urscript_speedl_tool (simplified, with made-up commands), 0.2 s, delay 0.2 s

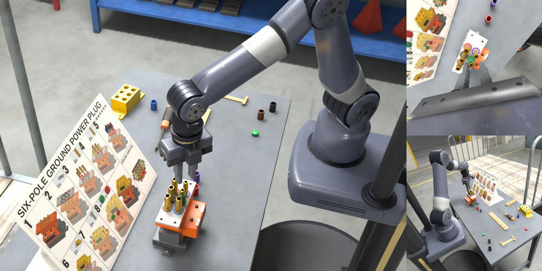R -5 871 809, 0 100 0, 87 0 49, 24. Base. Camera 1893, 3 68 74, 100 -4 0

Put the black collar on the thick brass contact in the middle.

speedl(in_tool([0.120, 0.202, 0.036, 0.00, 0.00, 0.00]), a=5)
rq_move(166)
set_base([0.000, 0.000, 0.00])
